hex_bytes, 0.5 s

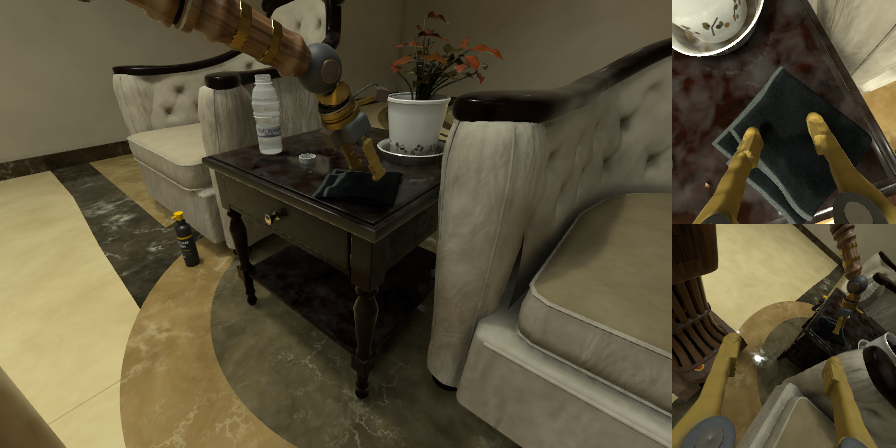R 277 -17 163, -74 58 35, 29 -19 94, 100. L 57 211 599, 40 87 30, 60 0 -80, 56. Camera 805, -1 50 87, 100 1 0

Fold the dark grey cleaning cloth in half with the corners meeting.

8008008008008008000008E0995867A737EC4837F9
